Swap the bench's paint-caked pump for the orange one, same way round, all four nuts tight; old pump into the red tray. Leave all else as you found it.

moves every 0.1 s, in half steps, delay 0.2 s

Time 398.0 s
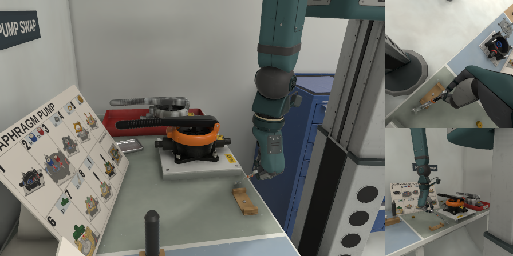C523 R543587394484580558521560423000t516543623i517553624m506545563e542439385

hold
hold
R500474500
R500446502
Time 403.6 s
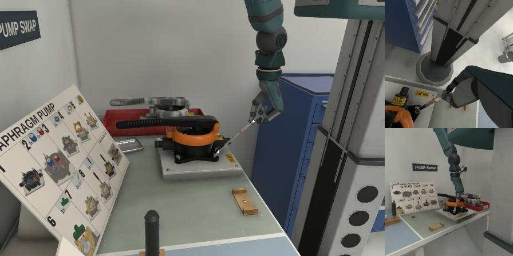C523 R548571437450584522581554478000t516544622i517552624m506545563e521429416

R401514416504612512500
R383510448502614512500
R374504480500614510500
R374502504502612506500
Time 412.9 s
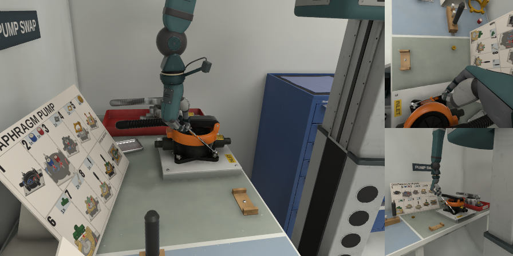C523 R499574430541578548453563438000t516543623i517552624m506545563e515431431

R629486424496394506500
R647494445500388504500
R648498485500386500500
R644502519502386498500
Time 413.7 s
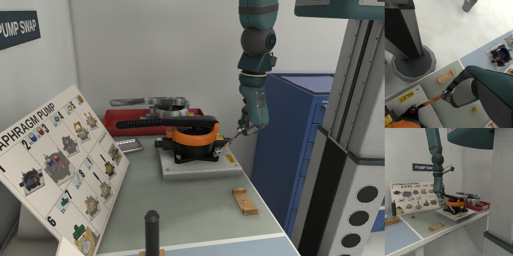C523 R536570418471580553538560430000t516543623i517552624m506545563e531423403

R546498591500420498500
R521498552500456498500
R506500514500486500500
hold
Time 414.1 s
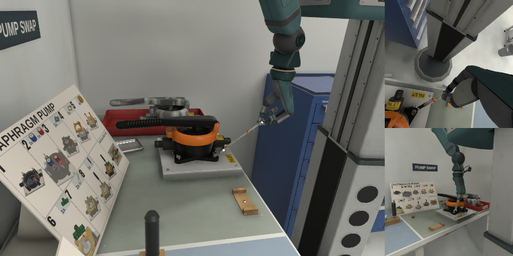C523 R554570438442580516577560479000t516543623i517552624m506545563e523434410

hold
R476498494506500490500
R456498491510498482500
R458504491508498486500
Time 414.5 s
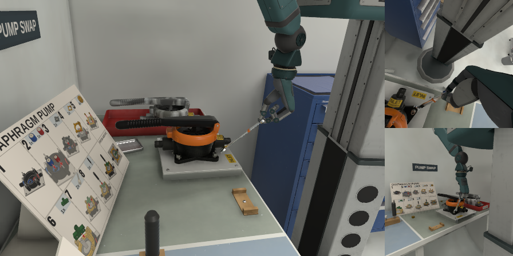C523 R555570439441580512578560484000t516543623i517552624m506545563e521436412

R472512488504506494500
R471516454504540504500
R455516417506576508500
R426520401506600512500
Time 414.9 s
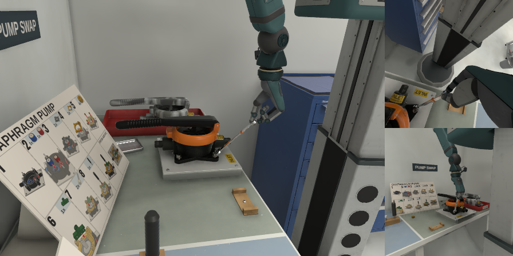C523 R548571437449584516583553486000t516543623i517552624m506545563e521430416

R399518416502612512500
R379510444500616510500
R370506474500616508500
R370506502502616506500
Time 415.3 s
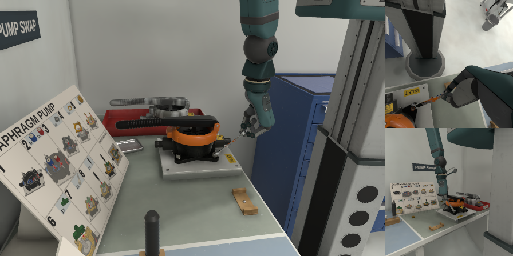C523 R539574423461581544562559449000t516543623i517552624m506545563e528427405

R374506528502616504500
R381506556502616502500
R397504578502614502500
R435502563502580502500
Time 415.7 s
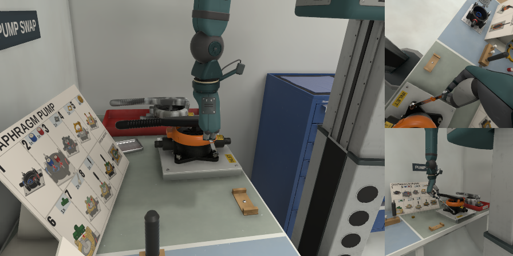C523 R512575420510578561494562422000t516543623i517552624m506545563e520429418

R474500526
R498492494500502502500
R498480480
R525476454498466504500
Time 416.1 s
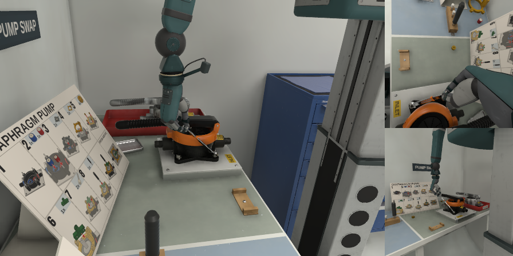C523 R498575430541577548453563438000t516543623i517552624m506545563e515432432

R583478427496422508500
R629488422498394506500
R647494445500388504500
R648498485500386500500
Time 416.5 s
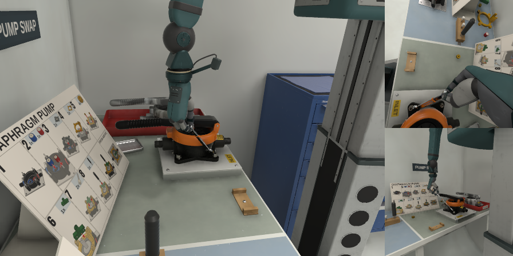C523 R504571422525579555469561427000t516543623i517552624m506545563e519426423

R644500519502388500500
R637502550502388500500
R623502574502388500500
R602500592502392498500
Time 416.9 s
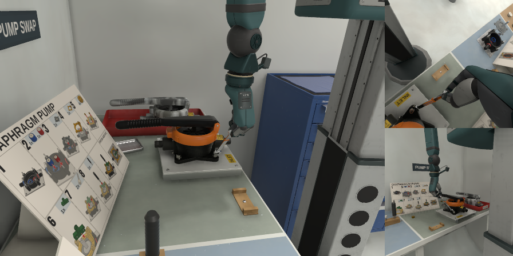C523 R533570416476580555531560426000t516543623i517552624m506545563e530423405

R574500605502398498500
R546498591500420498500
R525500550500456500500
R506500512500486500500
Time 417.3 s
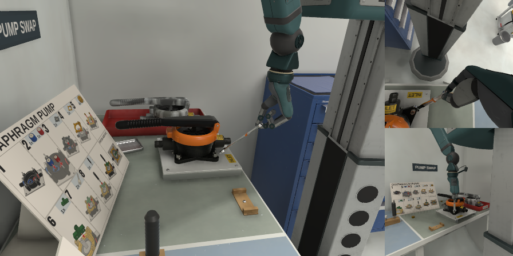C523 R553570433444580523574560469000t516543623i517552624m506545563e526432405

hold
hold
R474498498506500490500
R454494499508498482500
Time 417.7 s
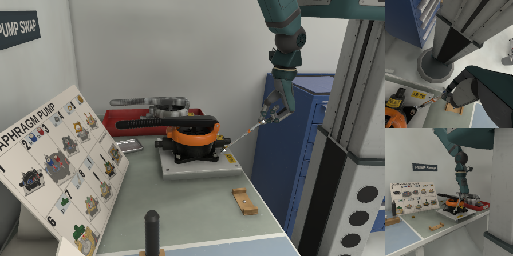C523 R556570438441580512578560484000t516543623i517552624m506545563e522436411

R456500497506500486500
R472510490504506494500
R473518450506540504500
R456516415506576508500
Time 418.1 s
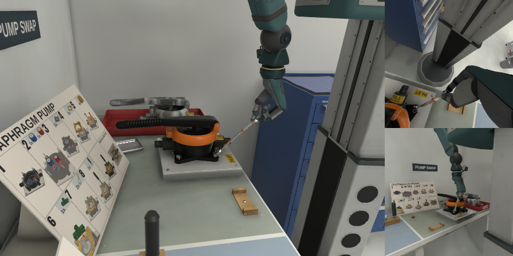C523 R549570438448584515583554487000t516543623i517552624m506545563e521429417

R432516401506600512500
R407514418502610512500
R385508446500614510500
R374504474500614508500
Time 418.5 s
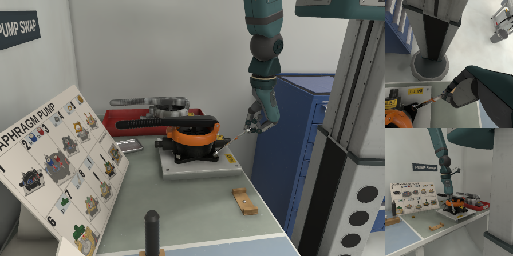C523 R541573425457581540567558454000t516543622i517552624m506545563e527428405

R370504498502616506500
R376502526502616504500
R385502552502614502500
R399502572502610502500
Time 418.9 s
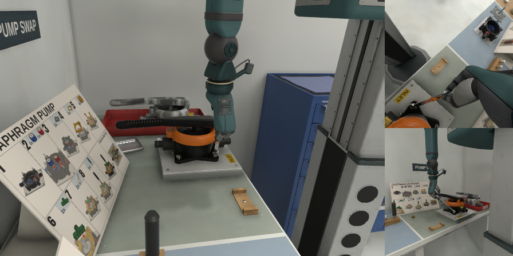C523 R518575419498579561509561422000t516543622i517552624m506545563e522428414

R435500555502576502500
R474498520
R494488490500502502500
R496478478500494502500
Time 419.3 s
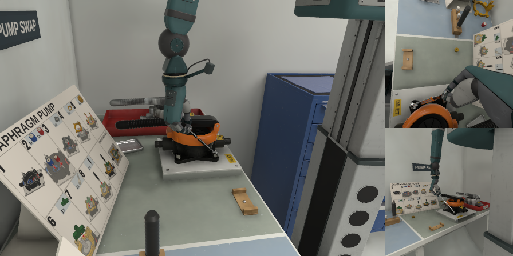C523 R499575430540578549455563437000t516543623i517552624m506545563e515432431

R529476453498464504500
R585480429496422508500
R629486424498394506500
R645492445500388502500
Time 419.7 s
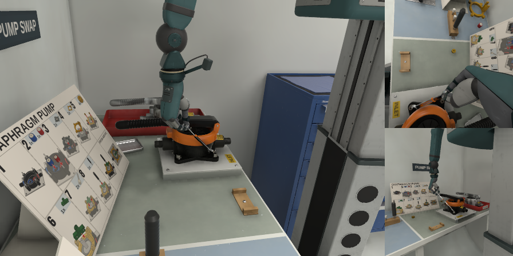C523 R500572426535578551458562434000t516543623i517552624m506545563e517429428

R650500483502386500500
R646500523500386500500
R637502550502388500500
R623502574502388500500
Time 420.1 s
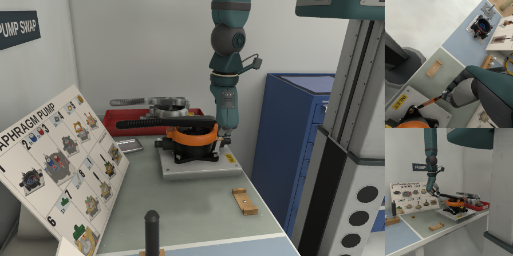C523 R526570415488580559516560422000t516543623i517552624m506545563e527423408

R600502592502392500500
R574498605502398498500
R546498589502420498500
R523500552500456500500
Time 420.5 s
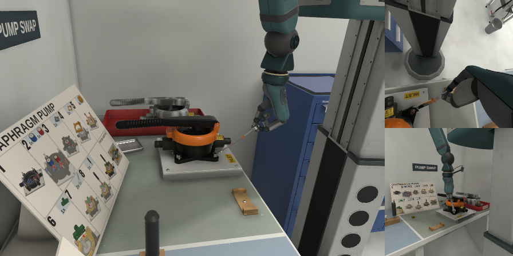C523 R550570428449580532567561457000t516543622i517552624m506545563e529429402

hold
hold
hold
hold
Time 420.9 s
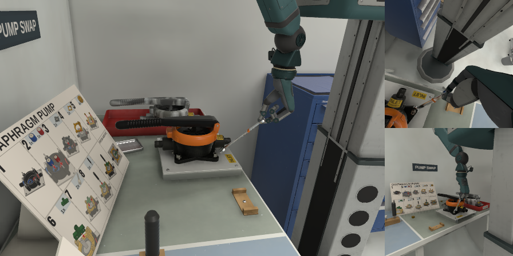C523 R555570439441580511578560484000t516543622i517552624m506545563e521436411

R478500498506500490500
R460500493510500482500
R460506493508500486500
R470512489504508494500
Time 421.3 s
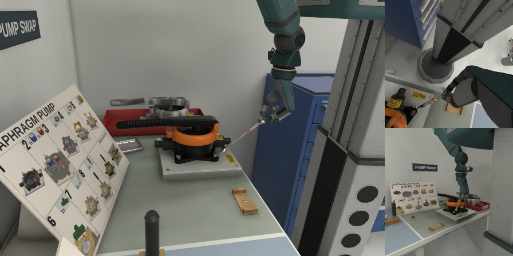C523 R555570439441580512579560485000t516543622i517552624m506545563e521435412

R469516455504542504500
R450518411506580510500t504526487
R418522393506604512500
R394518412502612512500
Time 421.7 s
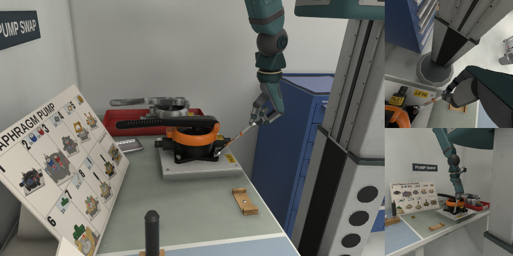C523 R548572435450584522581554478000t515543622i517552624m506545563e523430412

R375512448500616510500
R368508478500616508500
R368508506502616506500
R375508534502616504500
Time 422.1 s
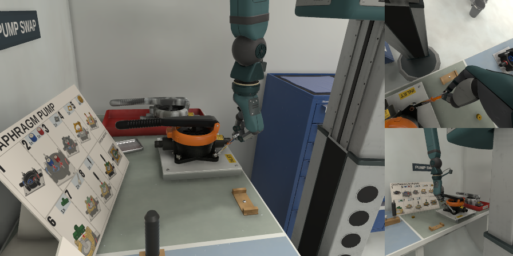C523 R530575418475579556540561431000t516544622i517552624m506545563e527427407

R381506562502618502500
R399504582502614502500
R439504563502576502500
R482500524500528502500
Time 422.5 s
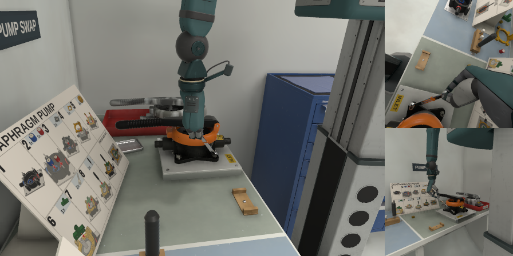C523 R508575421517578560484562423000t516544622i517552624m506545563e518431423

R500492492500500502500
R500482478500494502500
R531478451498462504500
R587482424498420506500
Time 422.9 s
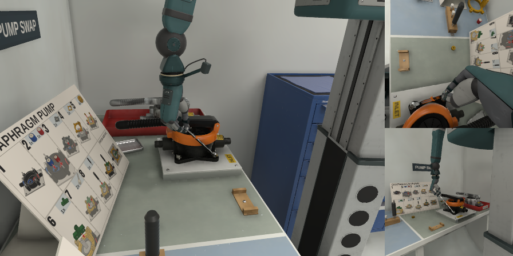C523 R498575430541578548453563438000t516543623i517552624m506545563e515432431

R633488422498392506500
R647494447500388502500
R650498489500388500500t502526486
R646500525500388500500
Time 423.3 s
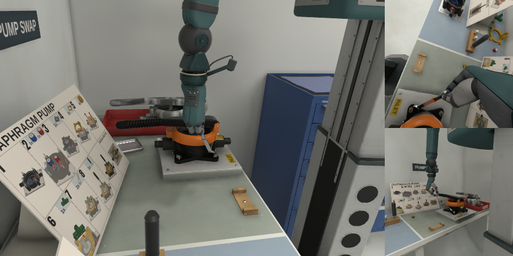C523 R512571417512580559485560422000t516543623i517552624m506545563e522425416

R639502552502388500500
R621500576502388498500
R598500594502392498500
R574500607502398498500
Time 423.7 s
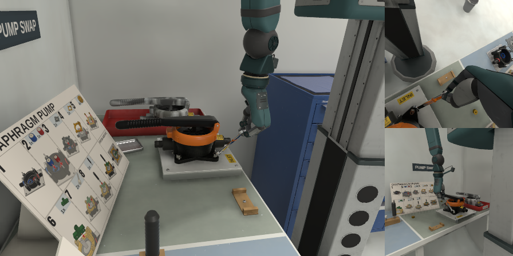C523 R540571419465580549546560435000t516544622i517552624m506545563e531424402

R548502589500422500500
R521500546500460500500
R504500510
hold
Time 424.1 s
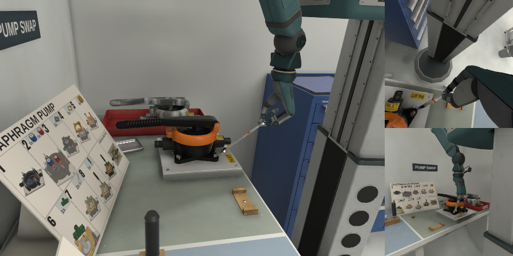C523 R555571437442580515577560480000t516544622i517552624m506545563e523436408

R500500498
hold
R496500502
R476496496506502492500
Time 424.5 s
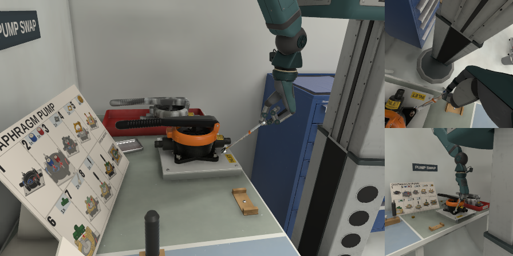C523 R556571438441580513578560484000t516544622i517552624m506545563e522437410

R454492499508502482500
R456498501506502486500
R470510495504508494500
R471516454504540502500
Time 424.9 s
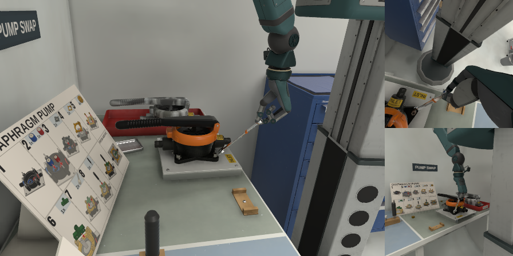C523 R552570438446583515582556485000t516544622i517552624m506545563e521431415

R456518411508576508500
R432516397506598510500
R406512414502610512500
R385506446500614510500
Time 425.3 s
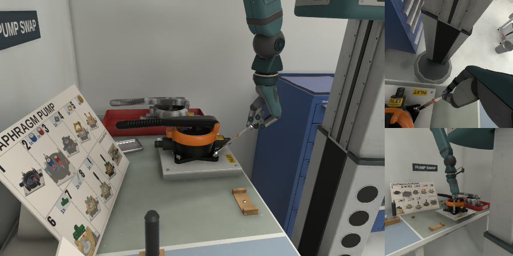C523 R544573431453582532575556465000t515544622i517552624m506545563e525429408

R372504474500616508500
R372504498502614506500t503524487
R376504522502614504500t502518492i504480490m500500499
R385502550502614502500t502519491i504479489
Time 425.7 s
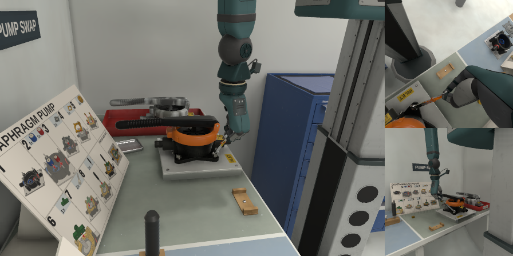C523 R524575419487579560524561425000t515544622i517552624m506545563e524428410

R397500572502612502500t502516493i503482491
R433500557502578502500t502513495i503485494
R474496520500530502500t501510496i502488495
R496488490500500502500i500489495
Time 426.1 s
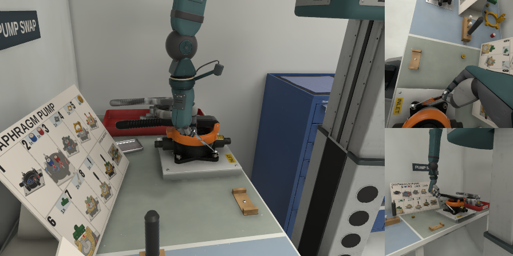C523 R502575427535578552461563433000t515543622i517552624m506545562e516432428

R496478478t500513495i499488494
R529476453498466504500t501511496i500490496
R583480427496424506500
R631486424496394506500t502515494i502486494m500500501
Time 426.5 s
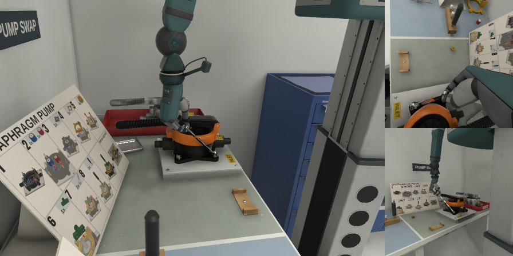C523 R498573428541578548452563439000t515542623i517552624m506545562e515431430

R651494447498386504500t503519492i503482492
R652500485500386500500t503522490i504480490
R644502519502388498500t504525488i505477488
R637502552502388498500t504527486i504474485
